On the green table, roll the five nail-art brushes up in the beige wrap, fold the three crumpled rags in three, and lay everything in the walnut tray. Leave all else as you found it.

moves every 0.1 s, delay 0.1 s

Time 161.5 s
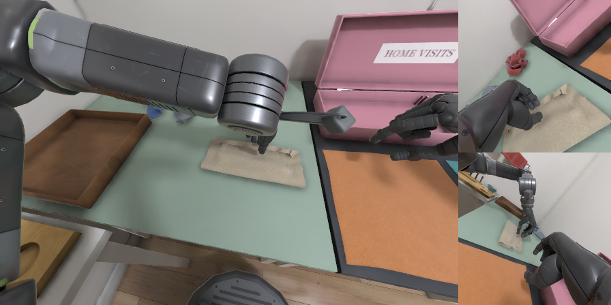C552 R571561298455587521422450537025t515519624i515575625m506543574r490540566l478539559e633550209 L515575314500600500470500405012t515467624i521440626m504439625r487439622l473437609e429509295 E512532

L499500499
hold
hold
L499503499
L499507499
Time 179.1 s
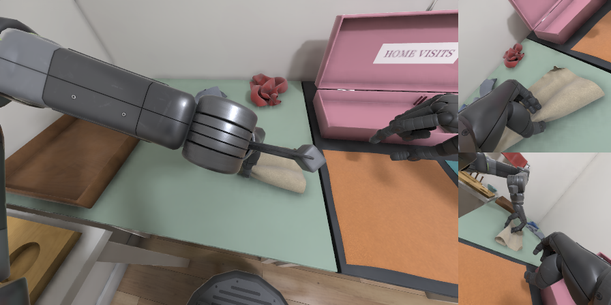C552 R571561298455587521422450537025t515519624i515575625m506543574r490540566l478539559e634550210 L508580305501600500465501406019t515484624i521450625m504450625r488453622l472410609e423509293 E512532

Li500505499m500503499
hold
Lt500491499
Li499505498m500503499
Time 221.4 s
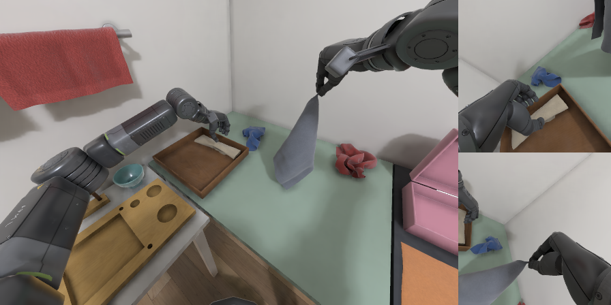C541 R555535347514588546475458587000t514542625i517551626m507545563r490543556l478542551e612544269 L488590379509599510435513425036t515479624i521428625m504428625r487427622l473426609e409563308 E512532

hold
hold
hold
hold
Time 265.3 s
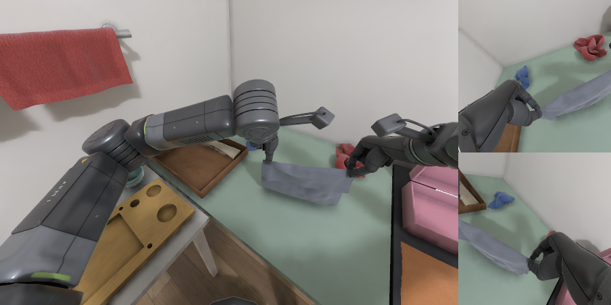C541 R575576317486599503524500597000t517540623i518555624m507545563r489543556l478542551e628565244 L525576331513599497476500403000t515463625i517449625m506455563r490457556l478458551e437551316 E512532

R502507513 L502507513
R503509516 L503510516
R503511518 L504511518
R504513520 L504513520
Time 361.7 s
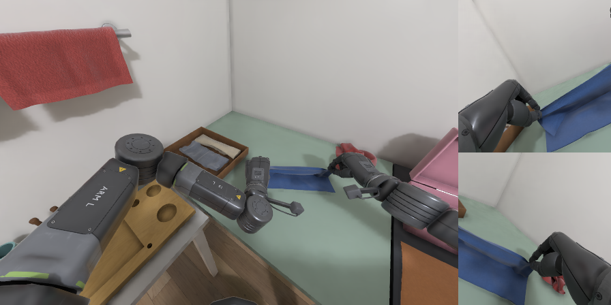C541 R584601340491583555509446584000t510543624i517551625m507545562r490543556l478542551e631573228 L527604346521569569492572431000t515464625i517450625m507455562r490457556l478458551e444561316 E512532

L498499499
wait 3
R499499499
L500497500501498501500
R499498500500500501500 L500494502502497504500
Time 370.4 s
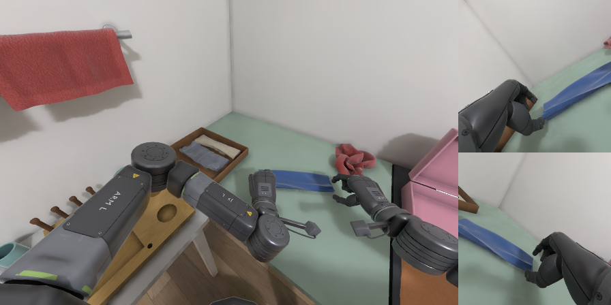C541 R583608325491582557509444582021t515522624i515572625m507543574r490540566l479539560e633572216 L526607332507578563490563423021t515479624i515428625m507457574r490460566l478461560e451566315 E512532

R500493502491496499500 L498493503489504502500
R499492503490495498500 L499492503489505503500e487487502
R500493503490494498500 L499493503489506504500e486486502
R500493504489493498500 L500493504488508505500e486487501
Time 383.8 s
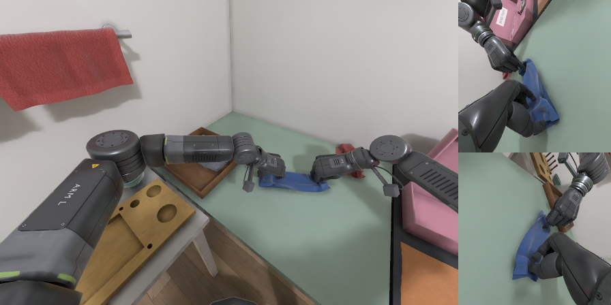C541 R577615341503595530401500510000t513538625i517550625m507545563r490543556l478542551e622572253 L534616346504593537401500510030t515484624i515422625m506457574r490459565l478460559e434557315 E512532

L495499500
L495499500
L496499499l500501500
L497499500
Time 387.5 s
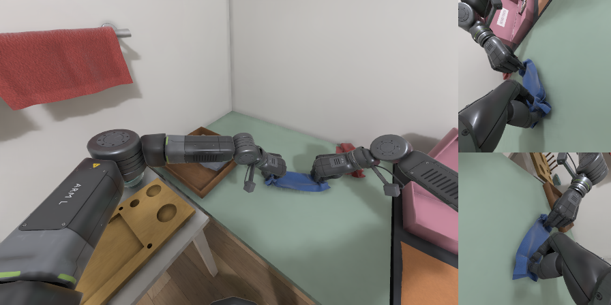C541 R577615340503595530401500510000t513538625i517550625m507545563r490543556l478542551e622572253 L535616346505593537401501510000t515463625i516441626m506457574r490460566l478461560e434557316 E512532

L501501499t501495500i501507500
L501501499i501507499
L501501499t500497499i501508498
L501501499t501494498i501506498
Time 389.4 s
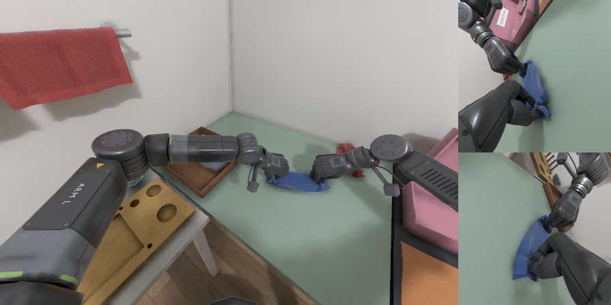C541 R577615340503595530401500510000t513538625i517550625m507545563r490543556l478542551e622572253 L538616346505593537401501510000t514462625i516446626m507456563r490459557l478459552e437557316 E512532

R499485499 L499481500r500499499l500500499
R499479499 L499478499t504470487i505528486m500499499
R499475499 L499475499
R499472500 L499473499e500485499
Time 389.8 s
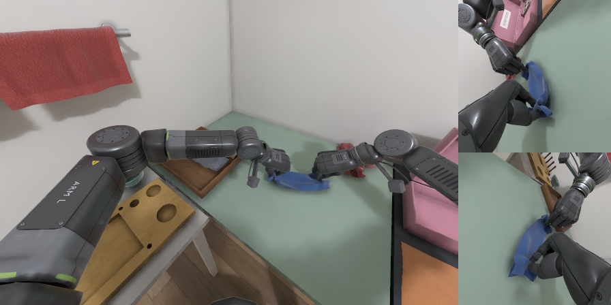C541 R577610340503595530401500510000t513538625i517550625m507545563r490543556l478542551e622570253 L537610345505593537401501510000t514462625i517447626m507455563r490457556l478459551e436554316 E512532

R499472500 L499472499e500484499
R499474500 L499473499
R499478499 L499479499
R499486499 L499486500
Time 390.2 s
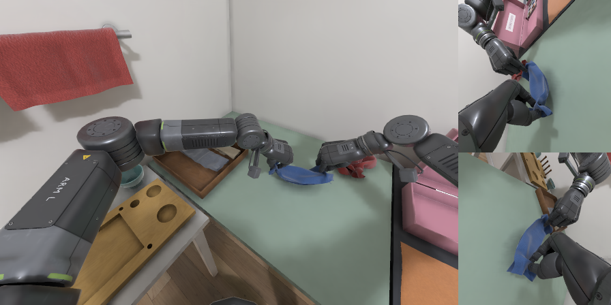C541 R577600341503595530401500510000t513538625i517550625m507545563r490543556l478542551e622566255 L538600345505593537401501510000t514462625i516447626m507455562r490457556l478459551e436549316 E512532

R499493499
L499498499
hold
hold
R490498499500501500500 L490499501500501500500
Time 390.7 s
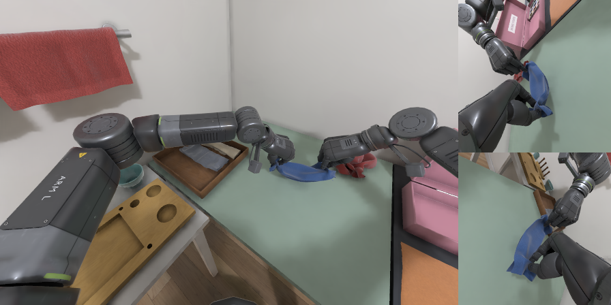C541 R577597340503595530401500510000t513538625i517550625m507545563r490543556l478542551e622565255 L538597345505593537401501510000t514462625i516447626m507455562r490457556l478459551e435547315 E512532

R480498499499503500500e497497505 L480498502500501501500
R468497499499504500500e495497508 L470498504500502503500
R463497499499505501500e494498510 L465497504500503503500
R457497499500505501500e492500512 L460497505500503504500
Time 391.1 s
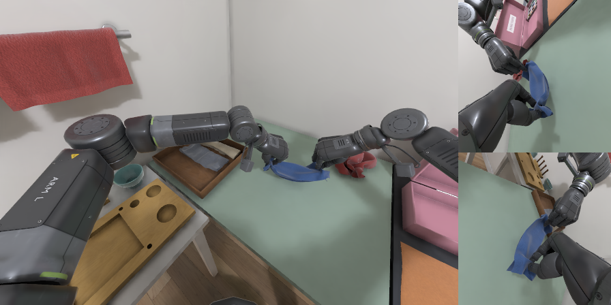C541 R569596340504596529401500514000t513538625i517550625m507545563r490543556l478542551e621564258 L530597347503593537401499512000t514462625i516447626m507455562r490457556l478459551e428547314 E512532

R454497499500506501500e490499515 L456497506500503504500
R448495498500507501500e487498518 L452496507501504505500
R444496497499508502500e484498521 L447497508500504506500
R440496497499509502500e480498524 L445496508500505506500
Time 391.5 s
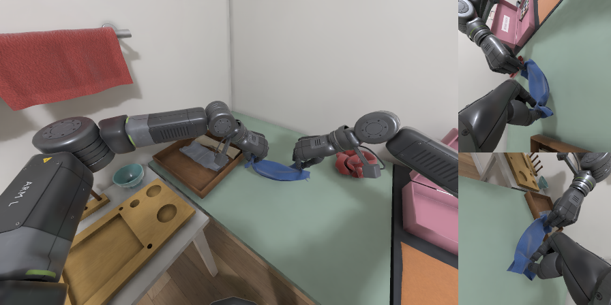C541 R550595340505596528403498523000t513538625i517550625m507545563r490543556l478542551e616563264 L512595349500593538402493517000t514462625i516447626m507455562r490457556l478459551e414547310 E512532

R440497498499510502500e476496527 L444498508500505506500
R438498498499510502500e471496529 L444499509500505507500
R437499498499510502500e467496530 L443500510500505507500
R438499498499510502500e463496530 L445500510500505507500
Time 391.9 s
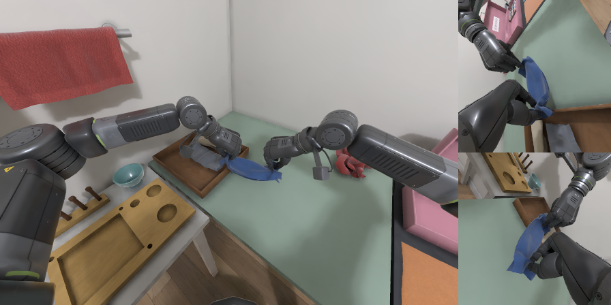C541 R527595339506597525406496535000t513538625i517550625m507545563r490543556l478542551e606562275 L490595353495592538404485523000t514462625i516447626m507455562r490457556l478459551e402547304 E512532

R440499498499511502500 L446502510500505507500
R442498500499511503500 L449506511500506508500
R444498501499511503500 L451512512500506508500e486503490
R446498502499511502500 L456516512501506508500
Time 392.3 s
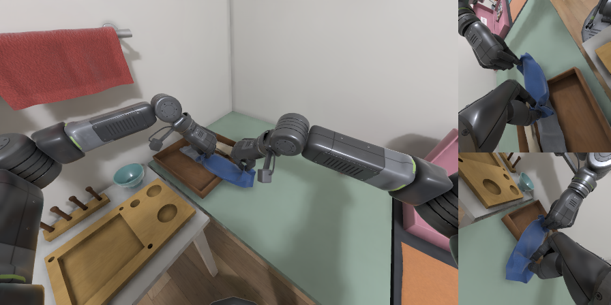C541 R503595339507597523413495548000t513538625i517550625m507545563r490543556l478542551e589561286 L469597357489592539408476531000t515462625i516447626m507455562r490457556l478459551e395549299 E512532

R449499503499511502500 L459516513501505507500
R454499504499510502500 L463515513500504507500
R458499506500508502500e457496511 L466512513500504506500
R462498508500505501500e459494509 L470508513
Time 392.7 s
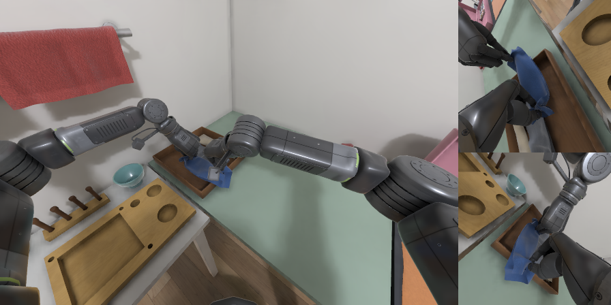C541 R483595341507598520420494560000t514538625i517550625m507545563r490543556l478542551e571559292 L453603363483590540413468537000t515463625i516447626m507455562r490457556l478459551e392551297 E512532

R467499509e465490506 L472503512
R473503509e471489504 L474501512501500501500
R478506510e475492502 L476499511
R482508509 L480499510
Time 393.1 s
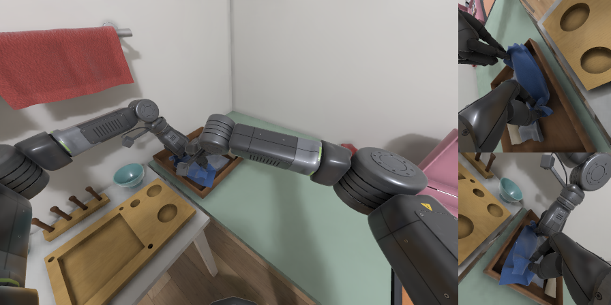C541 R471596345508598519422494563000t514538625i517550625m507545563r490543556l478542551e559556294 L442606368482590541414466538000t515463625i516447626m507455562r490457556l478459551e391552296 E512532

R485508509 L484498510
R489506508 L488498509
R492505506 L491499507
R495509502 L495503503
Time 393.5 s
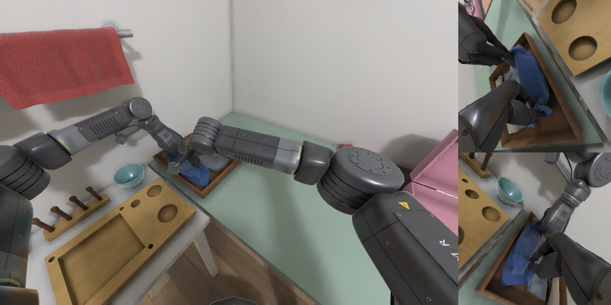C541 R465599348508598519422494562000t514538625i517550625m507545563r490543556l478542551e553557294 L435606372482590541414466538000t515463625i516447626m507455562r490457556l478459551e392552296 E512532

R499515500 L498507500
R501512499 L500506499
R501505499
hold
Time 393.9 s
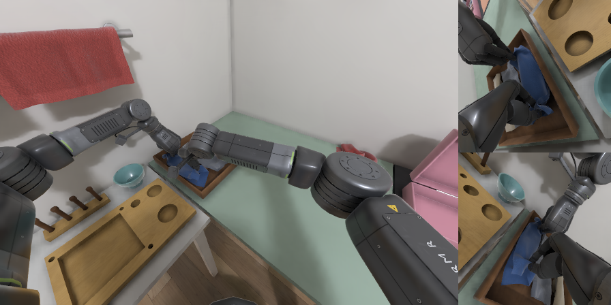C541 R464604349508598520422494562000t514538625i517550625m507545563r490543556l478542551e552560294 L434608373482590541414465538000t515463625i516447626m507455562r490457556l478459551e392553296 E512532

hold
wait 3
R503498498 L502498499
hold
hold
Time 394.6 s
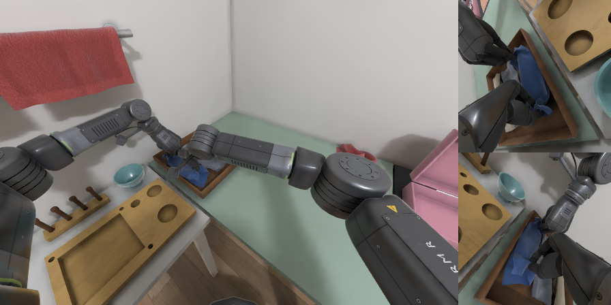C541 R464604349508598520422494562000t514538625i517550625m507545563r490543556l478542551e553560294 L434608373482590541414465538000t515463625i516447626m507455562r490457556l478459551e392553296 E512532

hold
R501506500 L501503499
R502514500 L501507499
R502519500 L501509499
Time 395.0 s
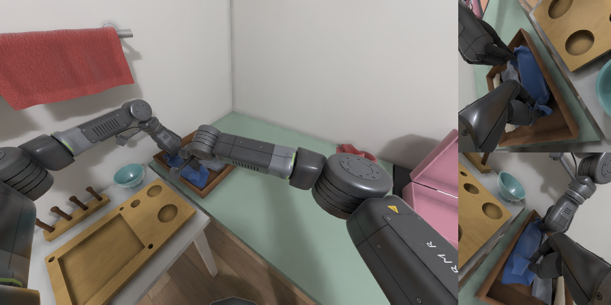C541 R465607349508598520422494562000t514538625i517550625m507545563r490543556l478542551e553562294 L434610373482590541414465538000t515463625i516447626m507455562r490457556l478459551e392554297 E512532

R503516501 L501507500
R503513501 L501506500
R503511500 L501506500
R502508500 L501504499
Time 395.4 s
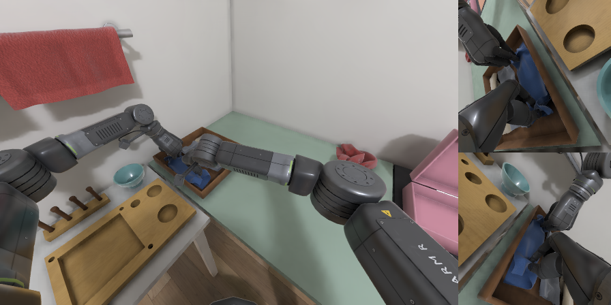C541 R465612350507598520422493562000t514538625i517550625m507545563r490543556l478542551e553564293 L434613373482589541414465538000t515463625i516447626m507455562r490457556l478459551e392555297 E512532

R501505500 L502502499
R501502500
hold
hold
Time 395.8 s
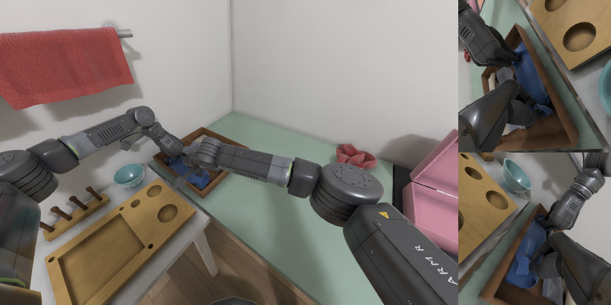C541 R465614350508598520422493562000t514538625i517550625m507545563r490543556l478542551e553566293 L435614373482589541414465538000t515463625i516447626m507455562r490457556l478459551e392556297 E512532

hold
L500498500t503473489i505524489m500501501r500500501l500500501
L499498501t502490495i502507496m500501505r500502503l501501503
L499497501501500501500t500509498i499488499m500501508r500501505l501502507
L499497501t500516499i499482499m500499508r500502505l501501504e501496501
Re499497501 L499497500501500501500t500519500i498480500m500501507r500501504
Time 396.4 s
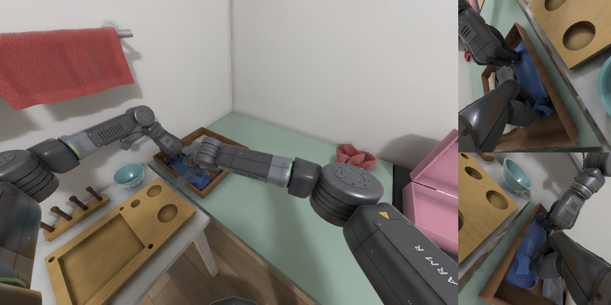C541 R465614350508598520422493562000t514538625i517550625m507545563r490543556l478542551e553566293 L434614374482589541414465538000t515463624i517445625m507456567r490459559l478460554e393556297 E512532

L498497501501500501500t500511500i499488500r500500502l500500502
L499497500t500503500r500500502
L499498501501500502500r500500502
L499497501r500500502l500500502
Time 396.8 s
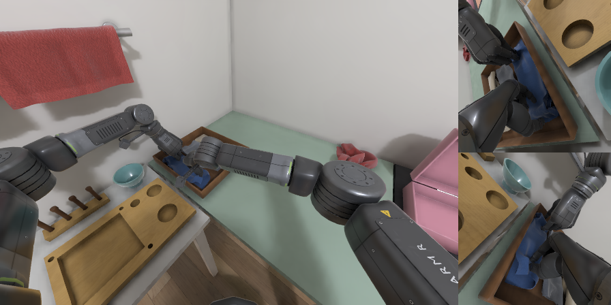C541 R465614350508598520422493562000t514538625i517550625m507545563r490543556l478542551e553565293 L433613375481589542415463537023t515479624i515427625m507457574r490459563l478460557e393554297 E512532

L499497501r500500502
L498497501501500501500i500500501l501500501
Li500501500
L499498500501500501500
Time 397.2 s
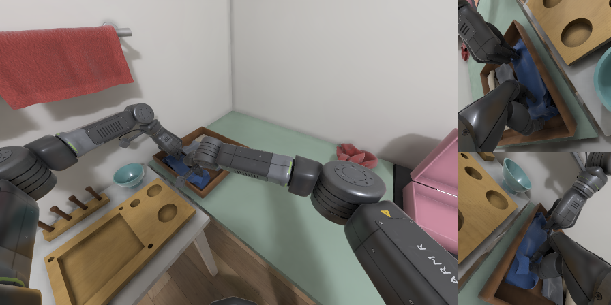C541 R465614350508598520422493562000t514538625i517550625m507545563r490543556l478542551e553565293 L432612376479588543416461537023t515479624i515426625m507457574r490459565l479460559e393554297 E512532

hold
Li500501500
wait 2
R501500498499500499500t504525489i504477488m500500501r500500501l500500501
R502500497498500497500t503508496i501494497m500499505r500499502l501499503
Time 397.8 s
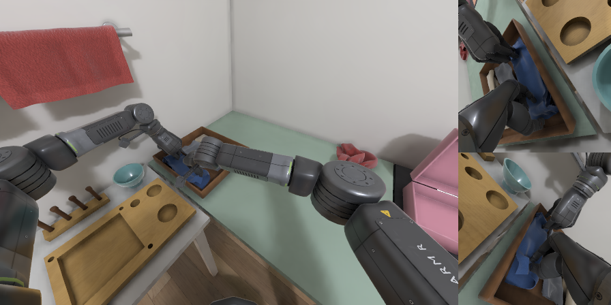C541 R465614350508598519422494562000t514538625i517550625m507545563r490543556l478542551e553565293 L432612376478587543416461537022t515479624i515428625m507457574r490459566l479460559e393554297 E512532

R502500497497500496500t502490499i499516500m500498508r500499505l501498507
R503499497497500496500t502483500i498522500m500500506r500498505l500499505
R503499497t502481500i498525499m500500506l500499503
R503498497t500483500i498513500m500500502r500500502l500500502
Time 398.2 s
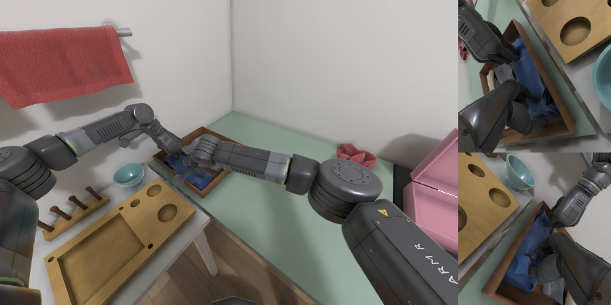C542 R466614349513598516422500562017t515524624i516570625m507544571r490541562l478540557e551564293 L432612376478587543416461537022t515479624i515428625m507457574r490459566l479460559e393554297 E512532

R504499497i500503500m500500502r500500502
R504499497t500499500i500499501m500500502l500500502
R503499497t500506500r500499503
R503499497t501516499i501492499m499500500r500499501l501500500
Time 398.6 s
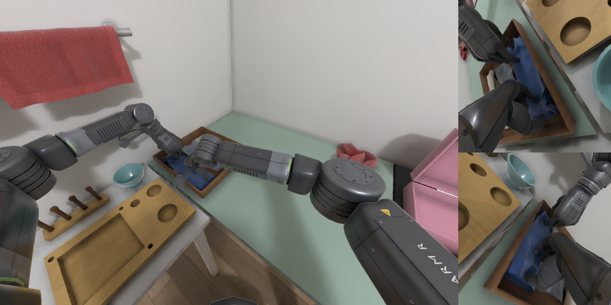C541 R467614348513598516422500563027t515517624i515574625m507544573r490541563l478539559e552564293 L432612376478587543416461537022t515479624i515428625m507457574r490459566l479460559e393554297 E512532

R503499497t501523496i502483496m500500497r500500498l501500497
R504499497t502524494i503480494
R503499497t501512497i501490497m500500497r500500497
R503499497t500501501i500500501m500500497r500500497l500500498
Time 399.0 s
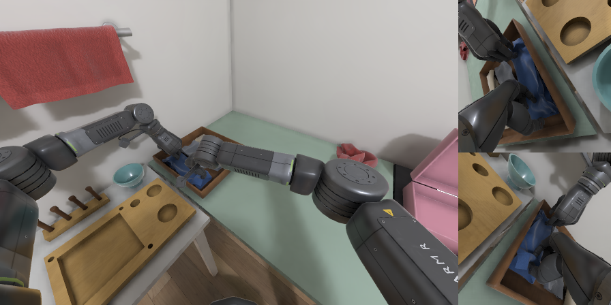C541 R469615347513598516422500563000t517541620i518557621m506544570r490541562l479540556e554564293 L432612376478587543416461537022t515479624i515428625m507457574r490459566l479460559e393554297 E512532

R502498497t499496502i499504502m500500497l501501498
Rt499496502i499504502m500500497r500500497l500501498
Rt499496502m500500497r499501498l500501498
Ri499503501
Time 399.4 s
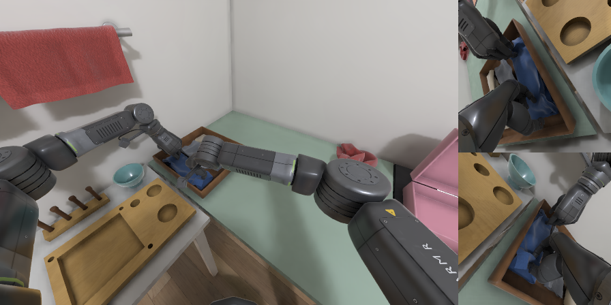C541 R469614347513598516422500563000t516537622i517561624m506544567r491541559l479540554e555564293 L432612376478587543416461537022t515479624i515428625m507457574r490459566l479460559e393554297 E512532

Rt500498501i499502501m500500501r500501501l500500501
Ri499502501m500500503r500500502
Rr500500503l501499503
R501499498t500499500m500500503r500499503
R502499497m500500503r500499503l500499502
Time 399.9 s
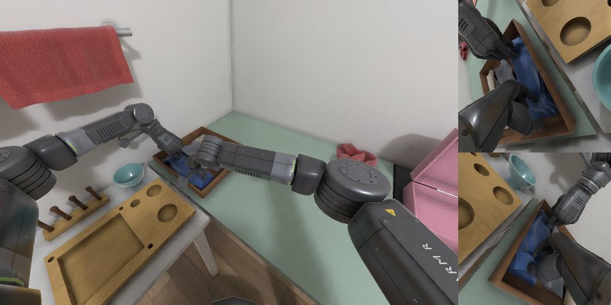C541 R469614347513598516422500563004t515535624i515564625m507543568r490541560l479540555e555564293 L432612376478587543416461537022t515479624i515428625m507457574r490459566l479460559e393554297 E512532

R504499497
R504499497m500500502l500500501
R504499497t500499500r500500501
R504499496l501500501
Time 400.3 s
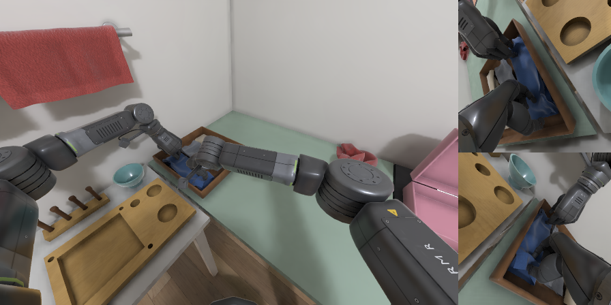C541 R470614346513598516422500563005t515534624i515564625m507543571r490540563l478539557e556564293 L432612376478587543416461537022t515479624i515428625m507457574r490459566l479460559e393554297 E512532

Rm500500501r500500501 L501498499
R503498498i500501500 L501497499
R502496498 L501494498
R501492498 L501492498
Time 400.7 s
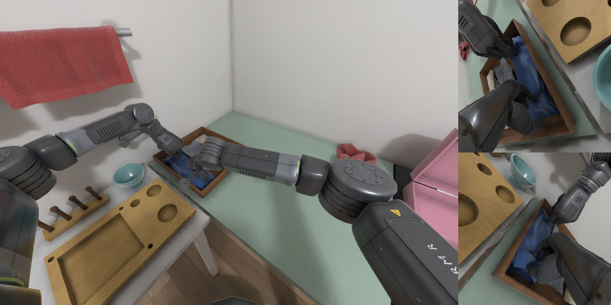C541 R471614346513598516422500563006t515533624i515564625m507543572r490540564l479539558e557564293 L432612376478587543416461537022t515479624i515428625m507457574r490459566l479460559e393554297 E512532

R500488499 L502489497
R499483500t500493501i500502501m499500502r500500502l500500502 L504486496
R499479500t500488501i500508501 L507484494
R498475501 L511484491
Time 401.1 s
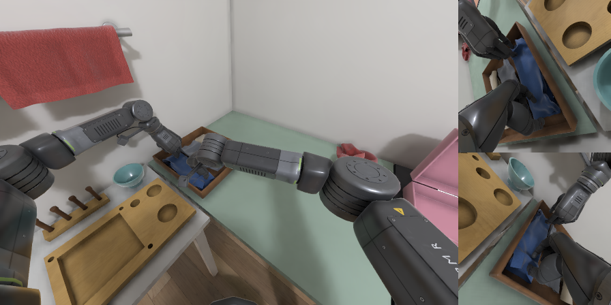C542 R471610346513598516422500563010t515530624i516567626m506543573r490540565l479539559e557561294 L433608375478587543416461537022t515479624i515428625m507457574r490459566l479460559e392552297 E512532

R498479501 L511488491
R499488500 L506493494
hold
hold
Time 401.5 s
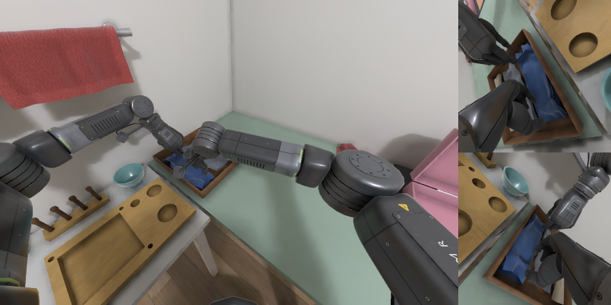C541 R470603346513598516422500563022t515521625i516573626m506543574r490540566l479539560e556558294 L436604372478587543416461537022t515479624i515428625m507457574r490459566l479460559e392551296 E512532

hold
R497502500502500502500e498501500
R493505500504500505500e498505500
R490508501505500506500
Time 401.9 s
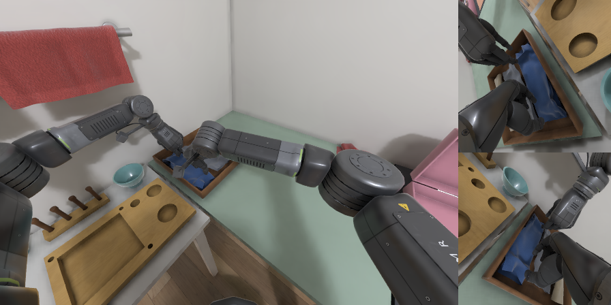C541 R469604346512598516422499563022t515521625i516573626m506543574r490540566l479539560e556558294 L436604372478587543416461537022t515479624i515428625m507457574r490459566l479460559e392551296 E512532

R491509500504500506500
R493511500503500504500
R495513500
R498513499
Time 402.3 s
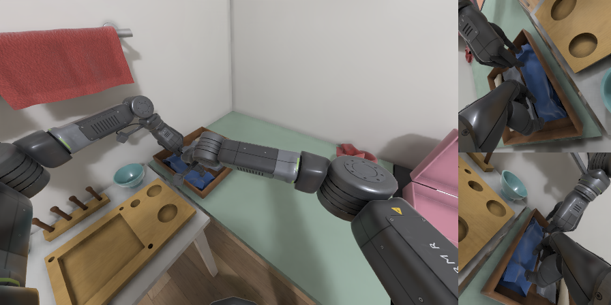C541 R465608347505598521422490562022t515521625i516573626m506543574r490540566l479539560e556563294 L436604373478587543416461537022t515479624i515428625m507457574r490459566l479460559e392551296 E512532

R500512498
R502508498
R503506497
R504503497
